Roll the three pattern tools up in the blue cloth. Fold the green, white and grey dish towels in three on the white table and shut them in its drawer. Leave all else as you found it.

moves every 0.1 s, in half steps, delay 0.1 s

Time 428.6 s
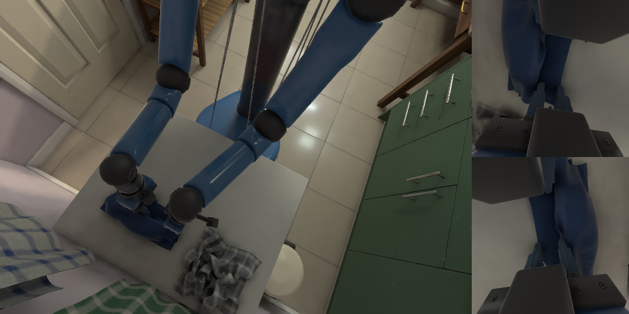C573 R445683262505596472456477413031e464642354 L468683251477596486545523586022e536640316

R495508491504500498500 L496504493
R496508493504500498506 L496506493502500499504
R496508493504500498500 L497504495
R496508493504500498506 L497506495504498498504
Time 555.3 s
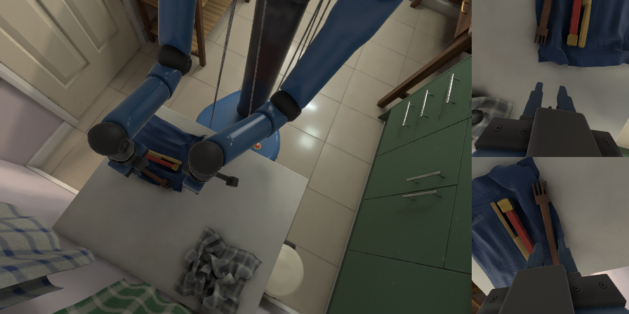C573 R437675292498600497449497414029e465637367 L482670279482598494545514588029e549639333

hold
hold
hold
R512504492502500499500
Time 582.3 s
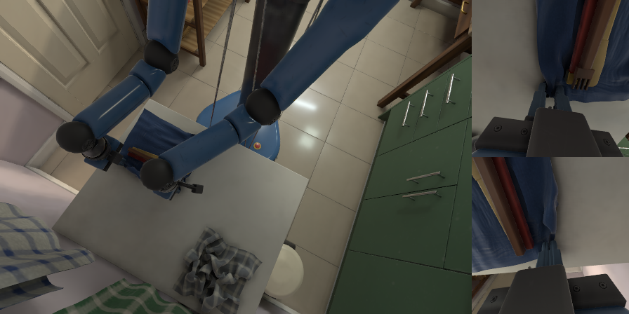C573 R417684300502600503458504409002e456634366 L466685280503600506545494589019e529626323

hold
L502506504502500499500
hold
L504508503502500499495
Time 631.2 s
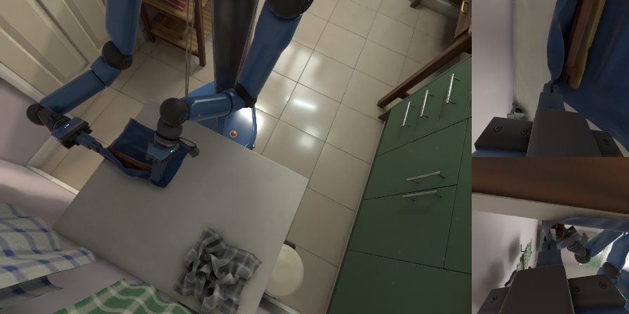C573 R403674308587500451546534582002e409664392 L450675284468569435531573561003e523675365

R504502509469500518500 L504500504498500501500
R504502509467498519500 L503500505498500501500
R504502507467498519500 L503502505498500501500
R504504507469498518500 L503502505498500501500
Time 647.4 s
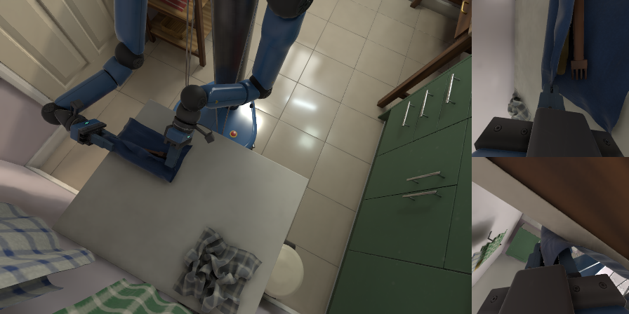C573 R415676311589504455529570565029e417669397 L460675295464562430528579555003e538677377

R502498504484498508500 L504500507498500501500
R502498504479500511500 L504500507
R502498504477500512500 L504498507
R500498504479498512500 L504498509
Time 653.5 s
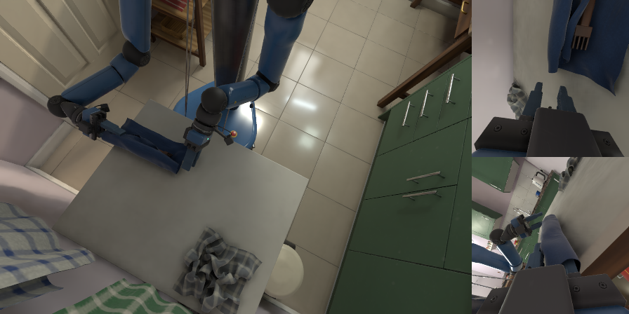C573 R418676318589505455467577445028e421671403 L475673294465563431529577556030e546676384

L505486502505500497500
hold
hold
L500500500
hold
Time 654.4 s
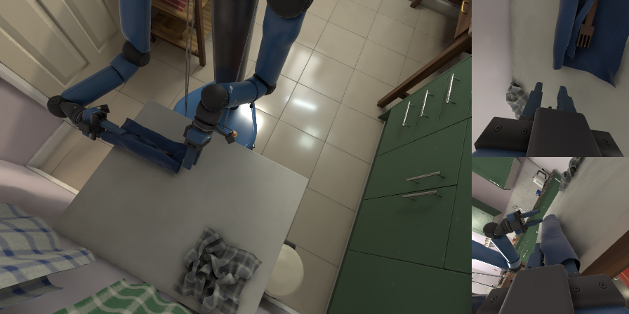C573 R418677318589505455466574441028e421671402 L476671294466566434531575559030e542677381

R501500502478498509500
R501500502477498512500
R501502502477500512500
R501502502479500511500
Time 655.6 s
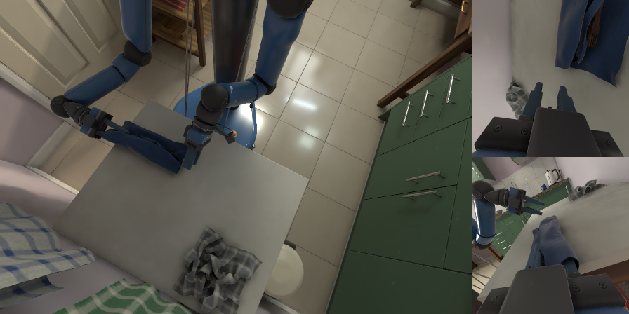C573 R419678319589505455455523414028e422672404 L476671294466566434531575559030e542677381

R502504504479498511500
R502502504479500511500
R501502502482500509500
R501502502487498506500
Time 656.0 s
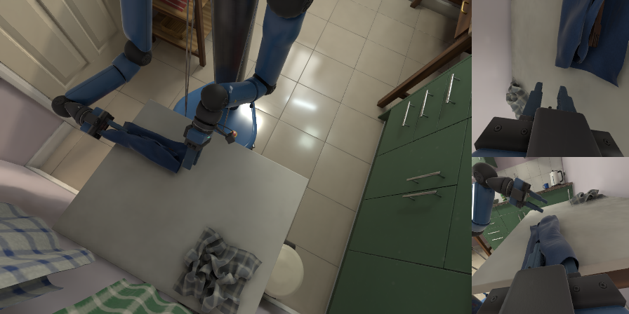C573 R419679320589505455455504411028e422672404 L476671294466566434531575559030e542677381

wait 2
R500500500
hold
R500500500498500501500
R500498500495500503500
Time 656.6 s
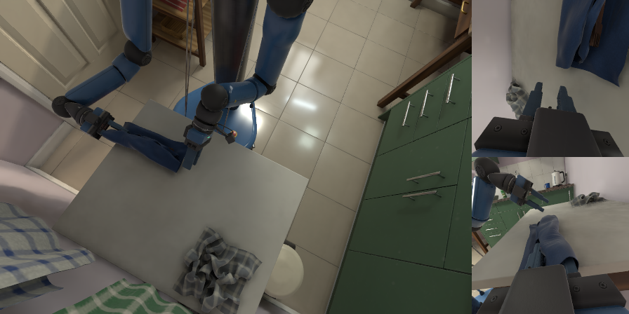C573 R419680320589505455455500411028e422672404 L476671294466566434531575559030e542677381

R501498502489500505500
R502496504484498508500
R502496504478498509500
R502496504476498510500
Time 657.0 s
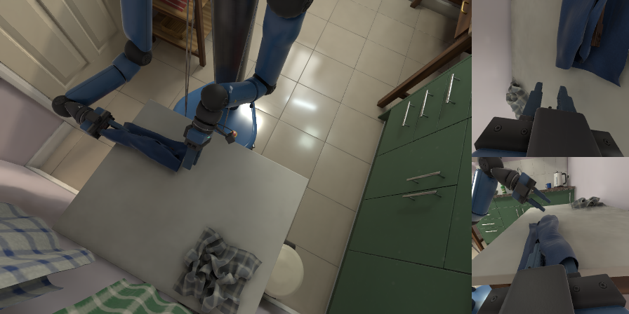C573 R420679320589505456456489411028e422672404 L476671294466566434531575559030e542677381

R503496505476498510500
R503494505476498510500
R504494503477498512500
R502496504477498512500
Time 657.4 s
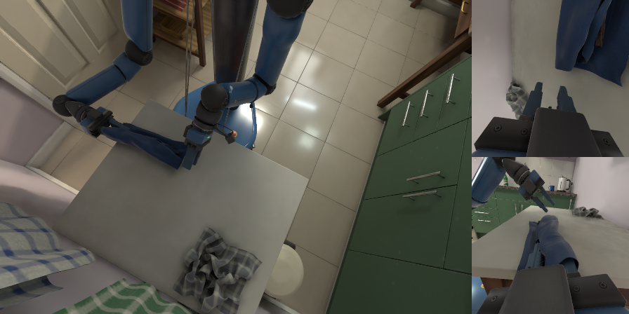C573 R420678321590503456458472414028e423672405 L476671294466566434531575559030e542677381

R503496505476496510500
R503496505476496510500
R502496504474498511500
R502496504476498510500
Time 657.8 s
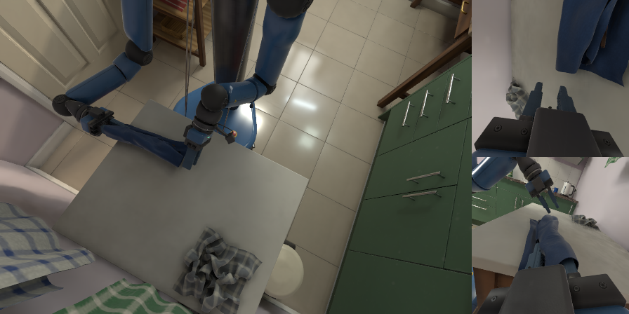C573 R421677322590503457464450421028e423672405 L476671294466566434531575559030e542677381

R502496504476498510500
R502496504476498510500
R503498505477498512500
R503498505477498512500
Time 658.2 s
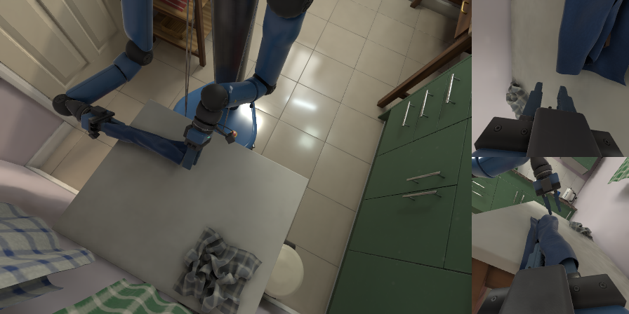C573 R421677323591502458470434432028e423673405 L476671294466566434531575559030e542677381

R502498504477500512500
R502498504477500512500
R503498505476498510500
R503498505476498510500
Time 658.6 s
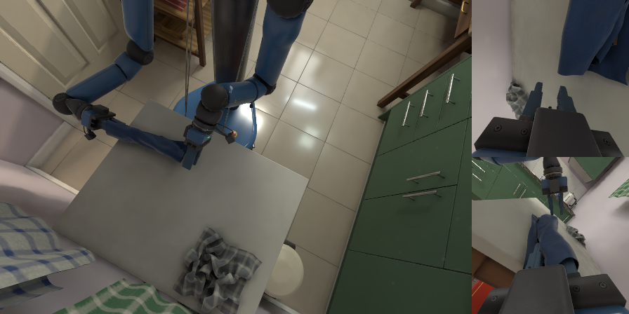C573 R422676324591502459477420445028e424673406 L476671294466566434531575559030e542677381

R502500504477500512500
R502500504477500512500
R502500504476500510500
R502500504476500510500
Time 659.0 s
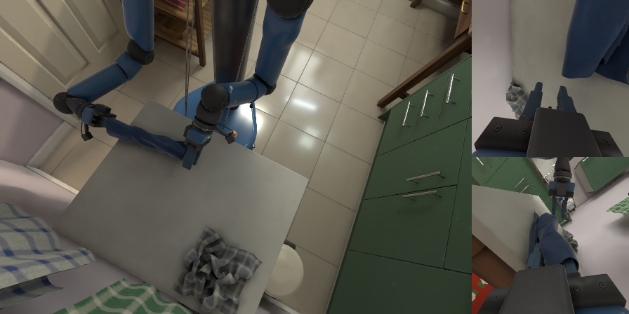C573 R422676325591502459484409461028e424673406 L476671294466566434531575559030e542677381

R502502504477500512500
R503502505477500512500
R504500503477500512500
R503500501480500510500
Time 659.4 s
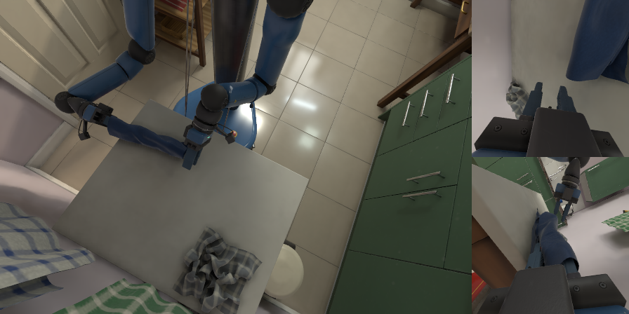C573 R423677326591502459492403478028e425673407 L476671294466566434531575559030e542677381

R501500502487500506500
R501500502493500504500
hold
R500500500501500502500
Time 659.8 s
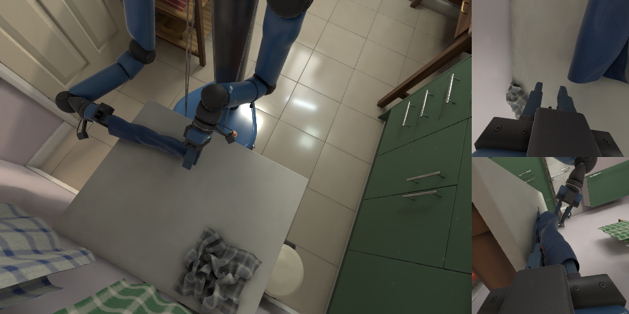C573 R423677326591501459496401487028e425673408 L476671294466566434531575559030e542677381

hold
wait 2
L494498505507500501504
L487496511515504504510
L482496518523508506500
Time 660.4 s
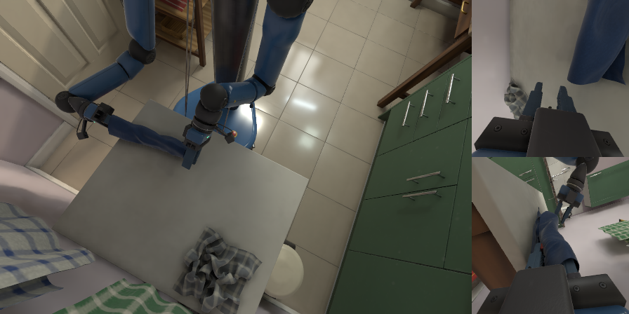C573 R423677326591502459496401487028e425673408 L475671295465569436530573562030e541677380

L479494524530508507511
L475492526532510506500
L475492526530510507507
L476492528533510508500
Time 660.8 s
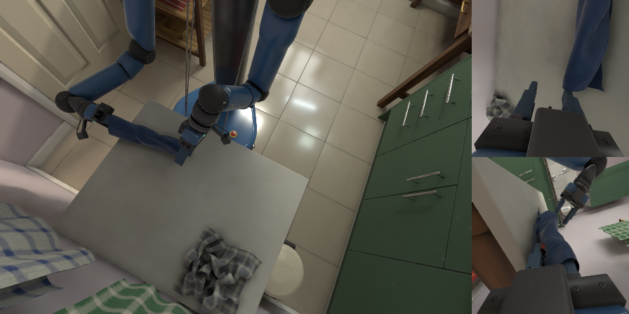C573 R423677326591502459496401487028e425673408 L470670300457579455532559574054e535677372

L476492528533510508506
L475494526531510509500
L473496527533508508504
L470500529533506508500
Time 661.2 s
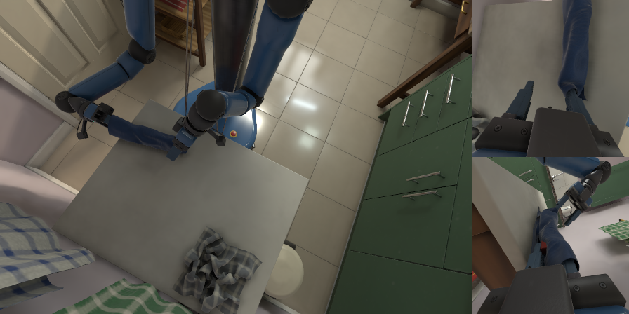C573 R423677326591502459496401487028e425673408 L464668306450584479534542584065e529675364

L463504529533504508504
L462506530533504508500
L461508529533504508503
L463512525531502509500
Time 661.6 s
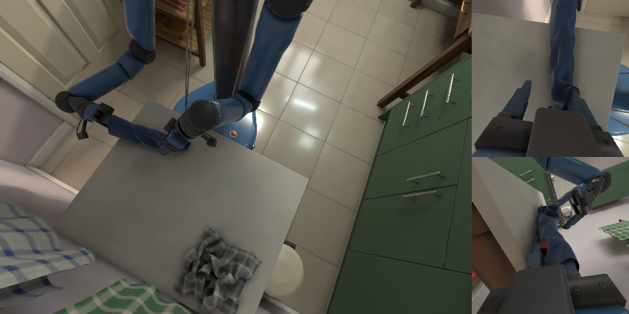C573 R423677326591502459496401487028e425673407 L456669313444583502535521591072e525674359

L467514523529502508500
L471522519520500504500
L473530513511500499500
L476534510508500498500
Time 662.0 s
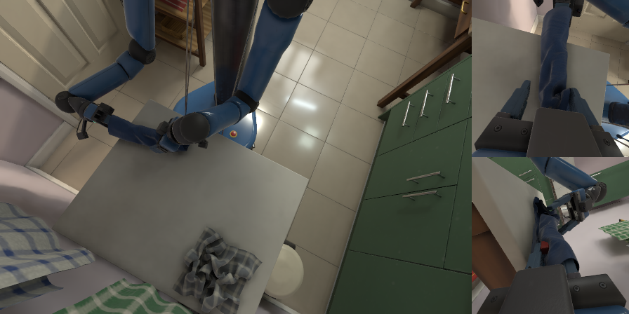C573 R423677326591502459496401487028e425673407 L449674317441579518536505593072e524674358

L479534508508498498500
L486528507506498499500
L491520504
hold
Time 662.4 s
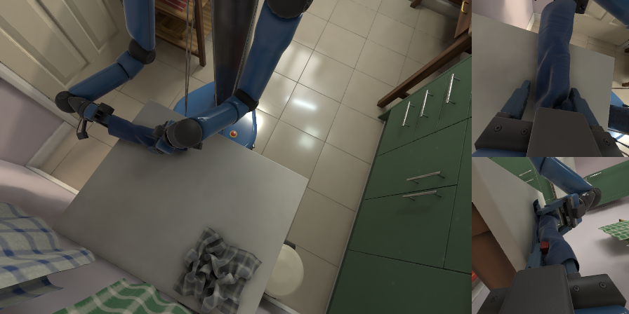C573 R423677326591502459496401487028e425673408 L445681319442579522535500594072e524674359

L498502501500500500500
hold
hold
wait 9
L506492499501500502503
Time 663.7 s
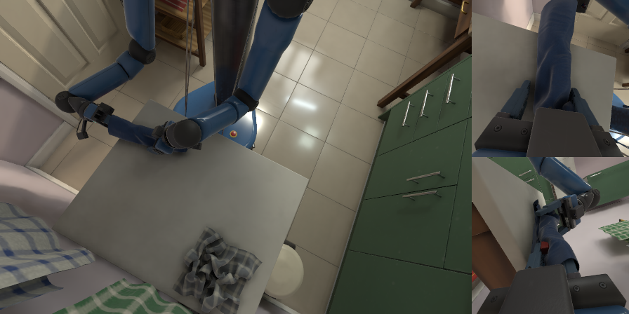C573 R423677326591502459496401487028e425673407 L444681319442579522535500594072e524674360

L513484496500502504505
L521478494498502505500
L529476490496504506500
L536482487495504507500
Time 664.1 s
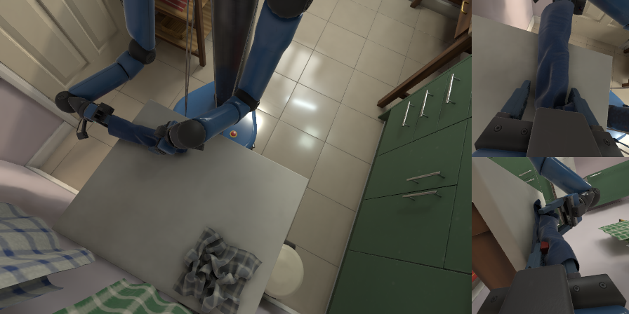C573 R423677326591502459496401487028e425673407 L446679318441577522536501593072e525674359

L543490483493504508500
L547494481490504507500
L547496479490504507500
L546496479490504507500
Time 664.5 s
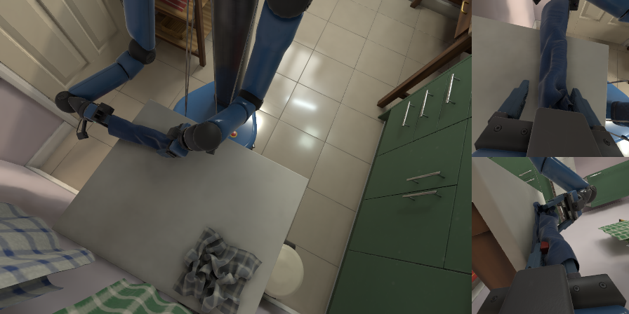C573 R423677326591502459496401487028e425673407 L456676315437575519538509592077e529675361

L547498481490504507500
L546496479490504507500
L545498478491502509500
L546500479493502508500
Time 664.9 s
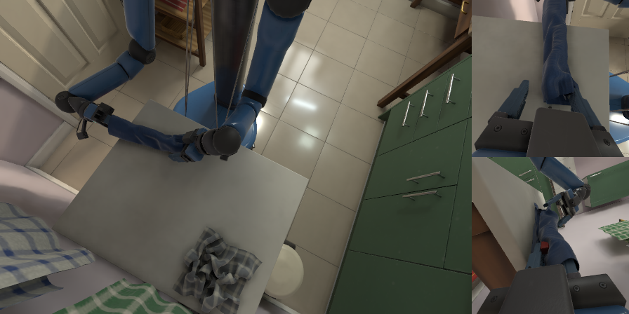C573 R423677326591502459496401487028e425673408 L467675310433572516540518590077e532675363

L546498479492502506500
L545498478490502507500
L545500478490504507500
L537500484492502506500
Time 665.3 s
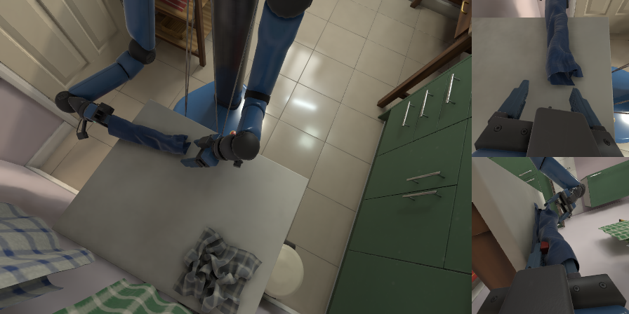C573 R423677326591502459496401487028e425673408 L477674305428569512540527588077e535676364

L526498489496502504500
L513500494
hold
hold
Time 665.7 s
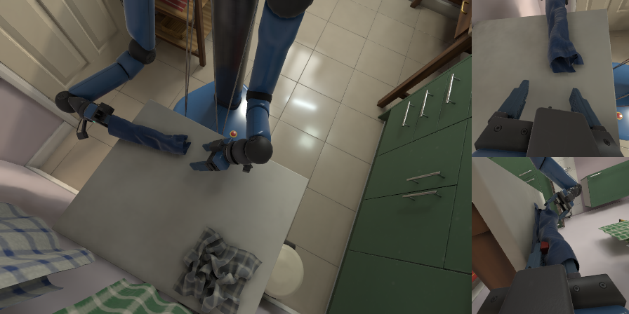C573 R423677326591502459496401487028e425673408 L483674302426566511541531586077e537676364

hold
L498500510500500500493
L495502521502500499476
L491506531504500498500
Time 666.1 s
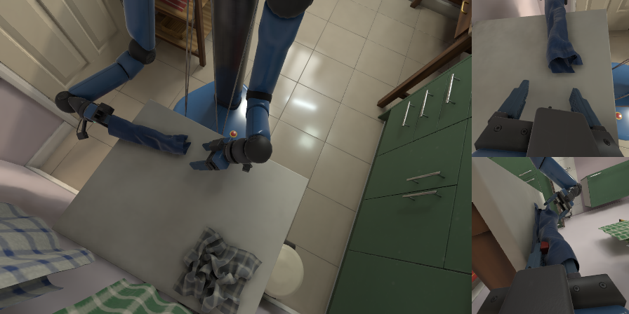C573 R423677326591502459496401487028e425673408 L483675304426567511541531586077e537676365

L489508541506502499460
L488508544506504499460
L487508542505502497460
L484510539507502496500
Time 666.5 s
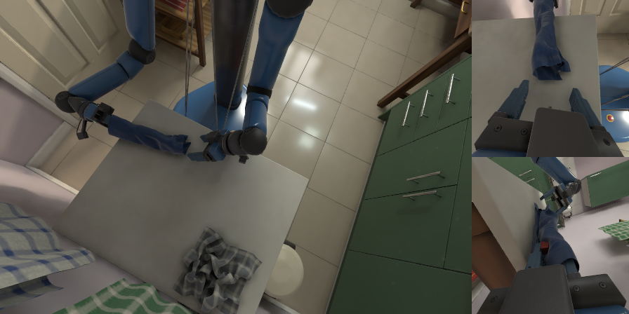C573 R423677326591502459496401487028e425673407 L480676312427567515543527586077e537677371

L479510535510502497500
L473508527512500496460
L470508520513500494500
L468508516513500494500
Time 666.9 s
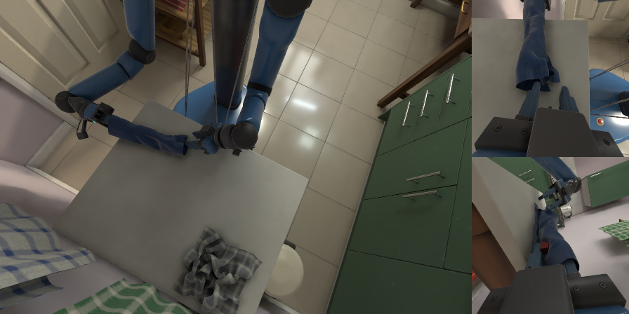C573 R423677326591502459496401487028e425673407 L475679319430568520544519588037e538677375

L468506516511500495500
L475504512509500496500
L482504509507500496500
L492502506
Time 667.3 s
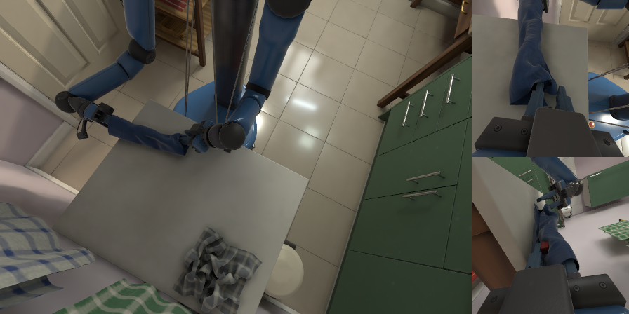C573 R423677326591502459496401487028e425673407 L469680323433569526545510589026e537677372

hold
hold
hold
L494504501504500498500
L490506503507500496500
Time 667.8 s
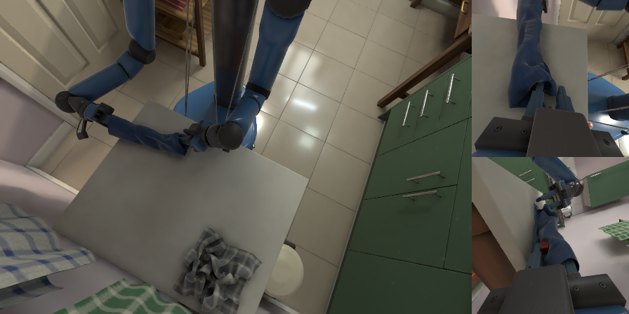C573 R423677326591502459496401487028e425673408 L468680323433569526545509589026e536677372

L488506504509502496500
L490508503509502496500
hold
L498500501
